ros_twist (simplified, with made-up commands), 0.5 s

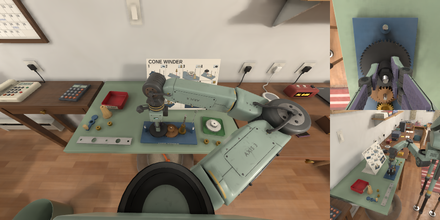R 538 40 70, 0 0 -100, 100 -2 0, 21. Base. Head 1 49. Camera 234 1 542, 66 1 -75, 1 -100 0

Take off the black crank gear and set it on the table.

twist: {linear: {x: 0.000, y: 0.000, z: 0.035}, angular: {x: 0.00, y: 0.00, z: 0.00}}
gripper: {position: 0.011}
cmd_vel: {linear: {x: 0.000, y: 0.000}, angular: {z: 0.000}}
head: {pan: 0.00, tilt: 0.00}
